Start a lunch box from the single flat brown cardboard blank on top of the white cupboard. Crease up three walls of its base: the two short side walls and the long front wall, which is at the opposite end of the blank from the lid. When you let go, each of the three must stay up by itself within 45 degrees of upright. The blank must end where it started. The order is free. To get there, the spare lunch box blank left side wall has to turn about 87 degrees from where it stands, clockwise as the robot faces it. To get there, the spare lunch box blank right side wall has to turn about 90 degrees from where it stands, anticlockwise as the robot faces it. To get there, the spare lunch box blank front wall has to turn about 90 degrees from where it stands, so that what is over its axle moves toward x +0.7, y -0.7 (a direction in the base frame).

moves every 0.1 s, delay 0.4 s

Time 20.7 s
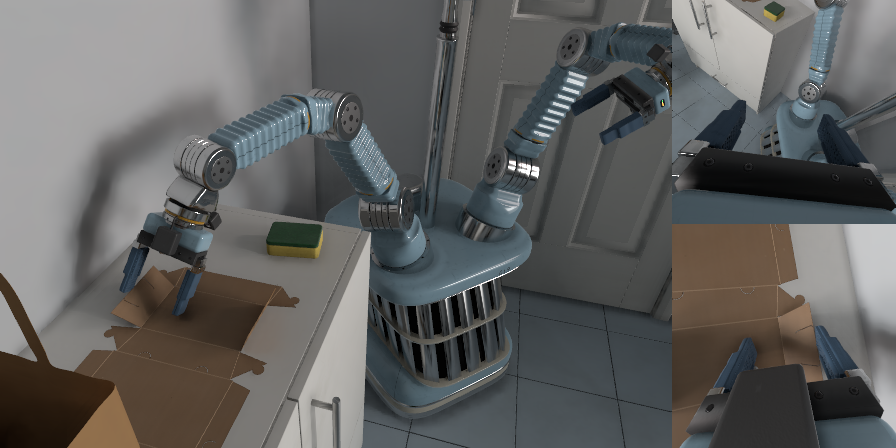C536 R425643399459579454409469529079e497604489 L621609483416554492482487597094e648598562

R502508499504499505500
R502508499503499504500
R501509499504499504500
R502508499504499505494
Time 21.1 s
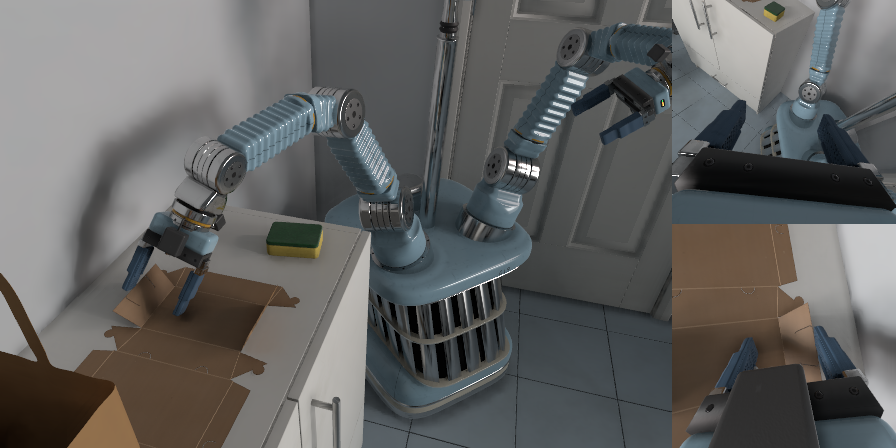C536 R426642399453577456412462528076e498603490 L621609483416554492482487597094e648598562

R501509499504500504500
R499508500503500504500
R499508500503500504500
R499508500503500504505
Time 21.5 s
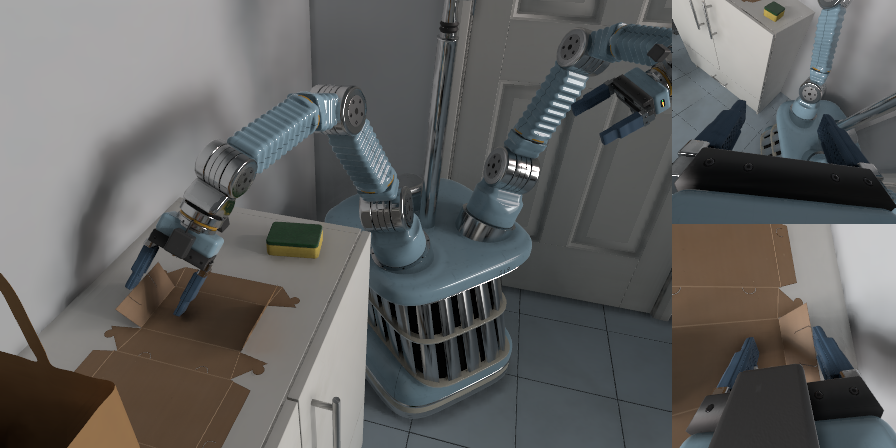C536 R427642398448574458414456527068e498603491 L621609483416554492482487597094e648598562

R494509502502500497500
R489510503500500489514
R487512504498500483500
R486512504497500483520
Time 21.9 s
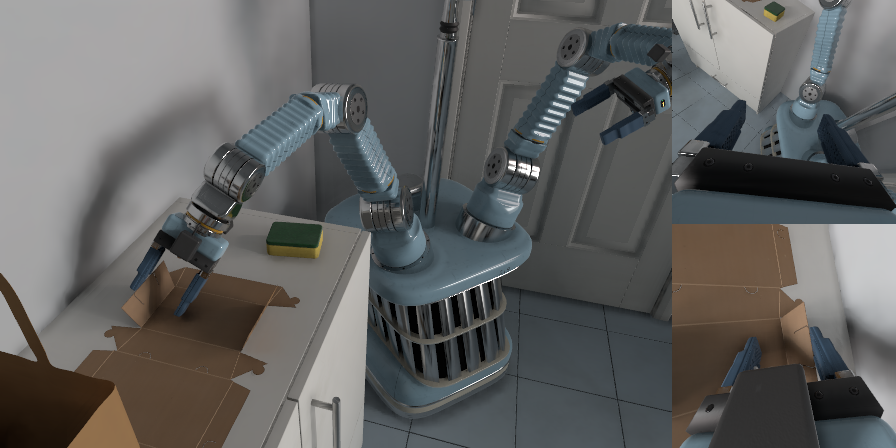C536 R427641398445572458417452527066e499602492 L621609483416554492482487597094e648598562

R487513504496501483500
R492516502497500483500
R494516502497500483500
R494515502498500485500
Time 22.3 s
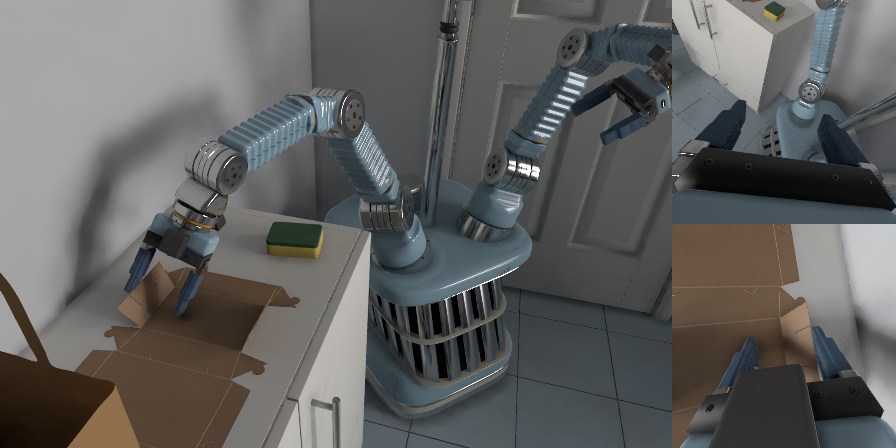C536 R424642399460579454409470528085e496605489 L621609483416554492482487597094e648598562

R495512502499501491500
hold
hold
R497507501502500502500
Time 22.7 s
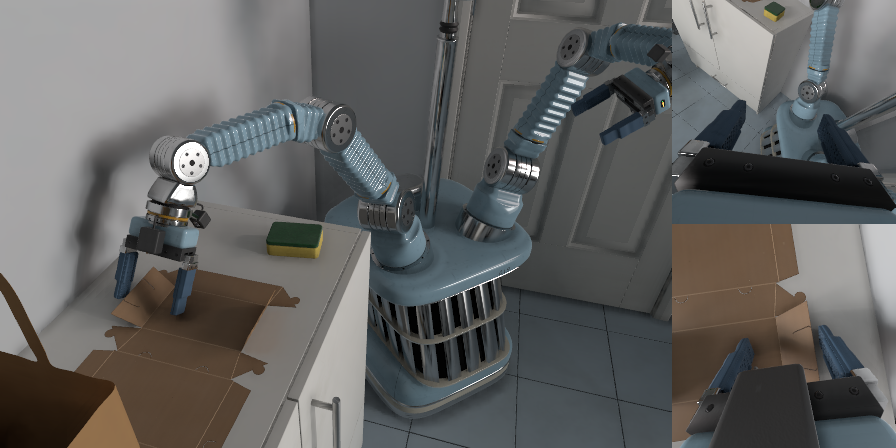C536 R423646399481583448404496529088e491609484 L621609483416554492482487597094e648598562

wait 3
R501508501503500502493
R505509500503500502488
R505509501
R501509501503500502496
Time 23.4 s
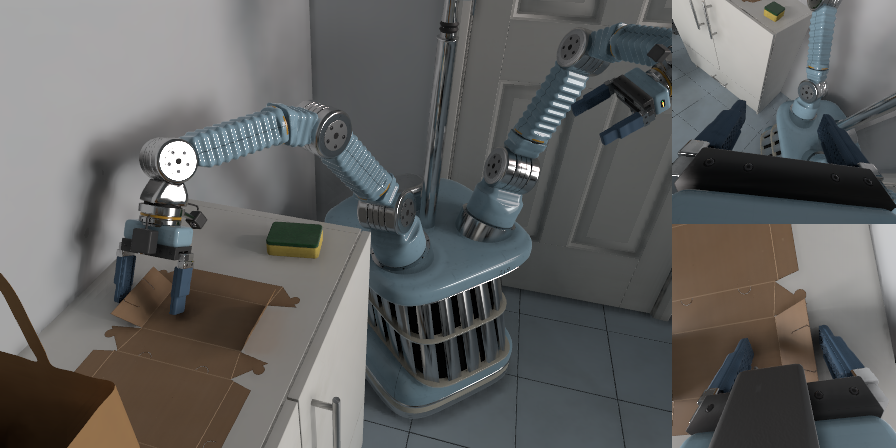C536 R423646400484583446404500529089e490610484 L621609483416554492482487597094e649598562

R502507501504500507500
R502505501506500512496
R503503500507499515500
R502504500507499514496
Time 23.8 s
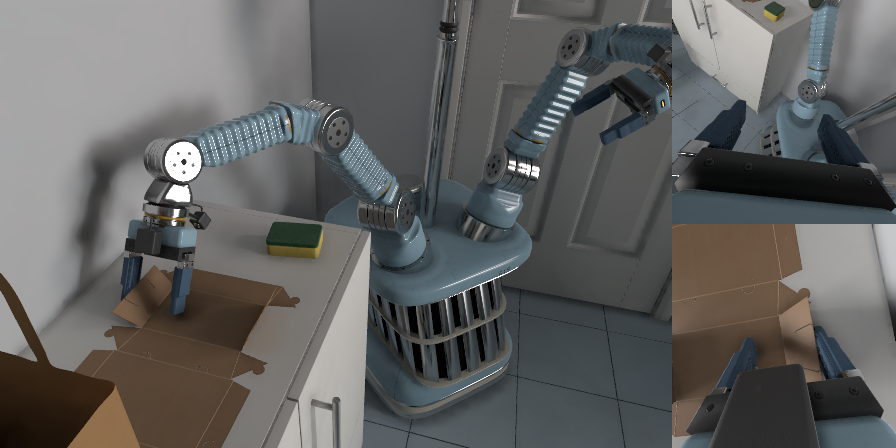C536 R424646399483583447405500530073e491608485 L621609483416554492482487597094e648598562

R503504500506499513500
R502505500506499513497
R503506500506499512500
R502506501506499511497
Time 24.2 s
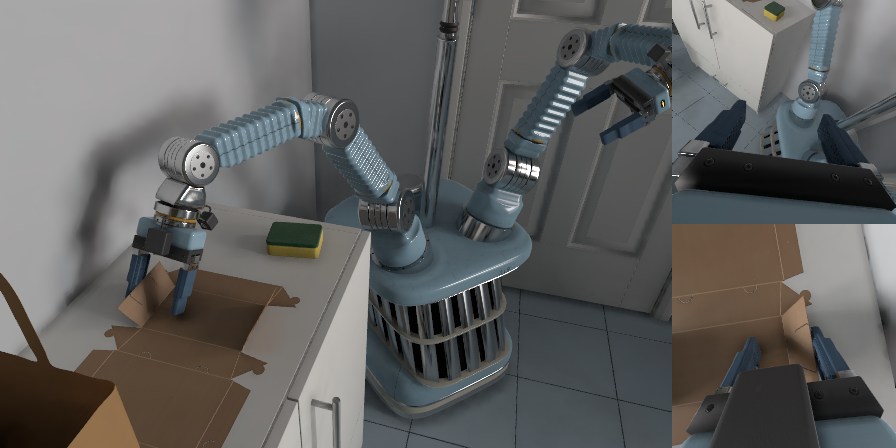C536 R426645399470582451406484530065e495606487 L621609483416554492482487597094e648598562

R503507500505499510500
R503507501505500509497
R503508500505500509500
R503508500505500508497
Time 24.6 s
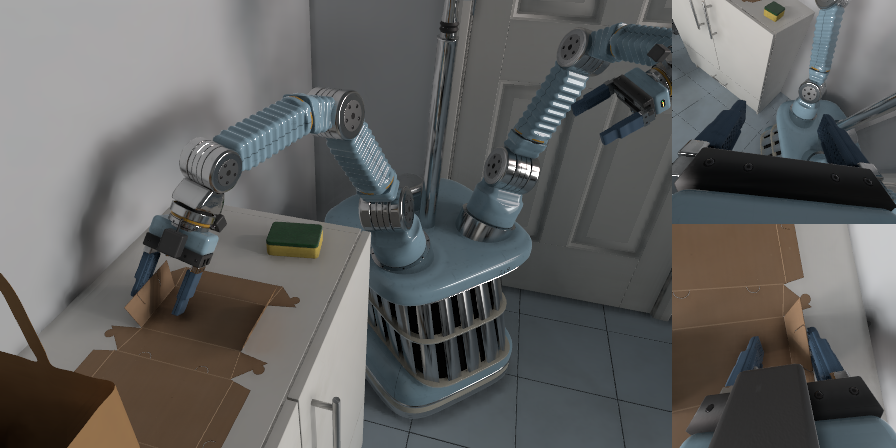C536 R427643398458579454410469529057e497604490 L621609483416554492482487597094e648598562

R502509500505499506500
hold
hold
hold
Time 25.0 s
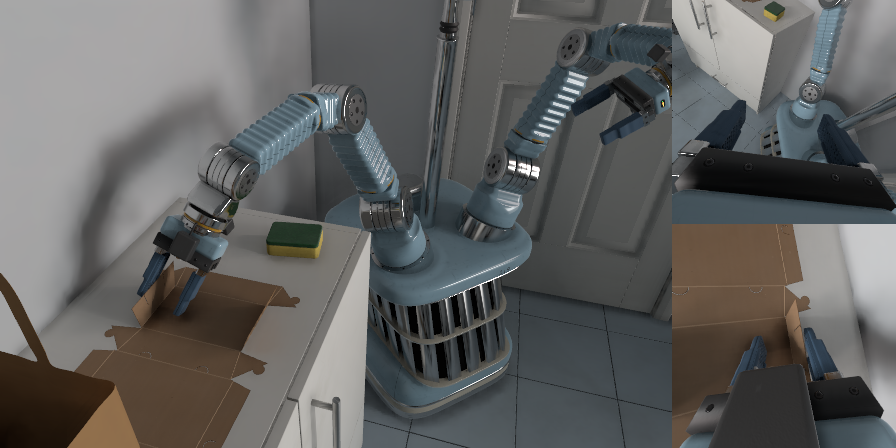C536 R429643398449575457414458529048e499602492 L621609483416554492482487597094e648598562

R498508502502500498500
R496507502502500497509
R494505503502500495500
R493503503501500494518
R492501504500500492500
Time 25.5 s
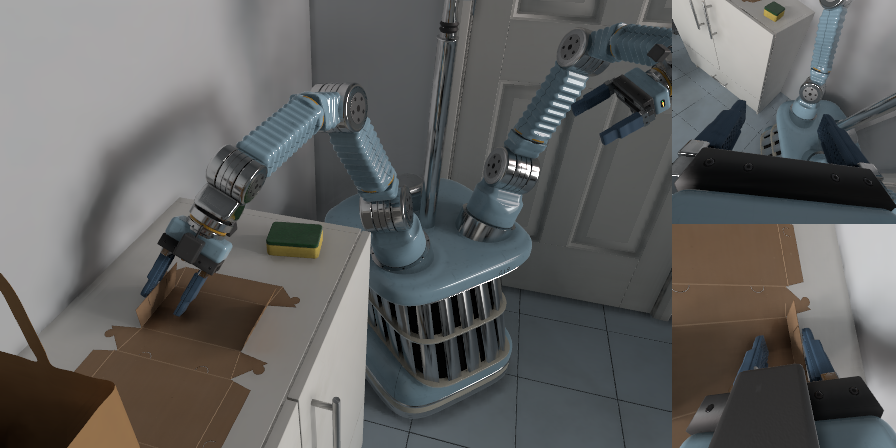C536 R429643398448574457415456528047e499602492 L621609483416554492482487597094e648598562

R494500503499499491515
R493496503499500490500
R495491503498500490515
R499473504500499493500
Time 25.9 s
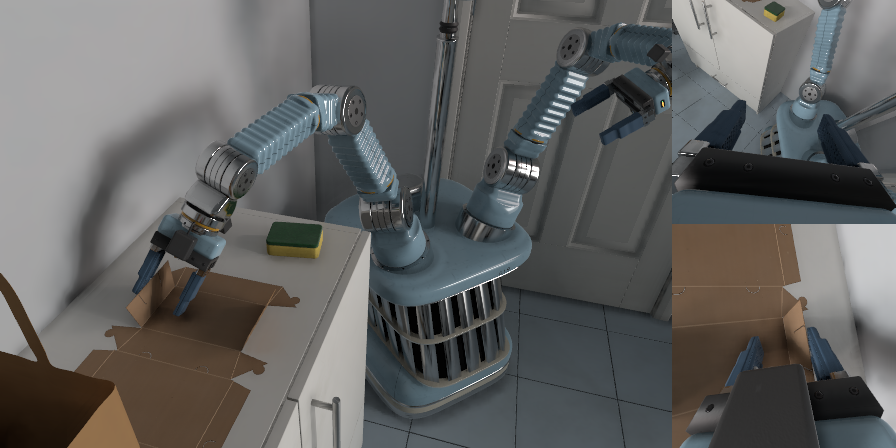C536 R427642398453577456412462528066e498603490 L620609483416554492482487597094e648598562

R504459506502498498500
R507462506508495503500
R507477507513492505500
R506489507517490507500
